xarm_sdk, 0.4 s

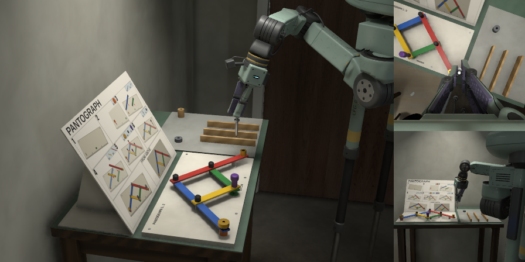R 591 -217 159, 31 -15 -94, -49 -87 -3, 7. Base. Camera 1481 759 706, -55 -72 -42, -79 61 0
arm.set_servo_cartesian([590.6, -216.6, 158.7, -178.4, -19.9, -29.9])
arm.set_gripper_position(47)
base.move(0.0, 0.0, 0.0)

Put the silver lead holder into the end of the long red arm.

arm.set_servo_cartesian([596.0, -178.0, 137.2, -178.3, -19.9, -26.2])
arm.set_gripper_position(0)
